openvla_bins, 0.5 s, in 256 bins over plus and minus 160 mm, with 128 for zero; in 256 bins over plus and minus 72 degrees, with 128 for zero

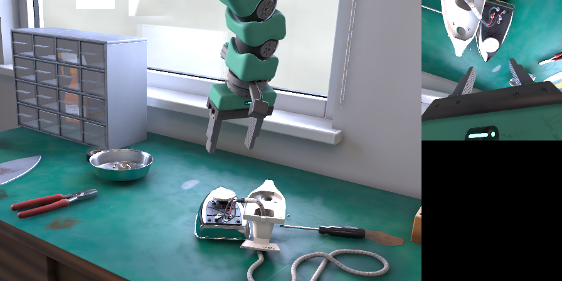R 38 6 905, -18 80 58, -90 10 -41, 71. Camera 434, 5 -95 -29

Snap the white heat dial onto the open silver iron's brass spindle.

129 120 123 128 128 128 165
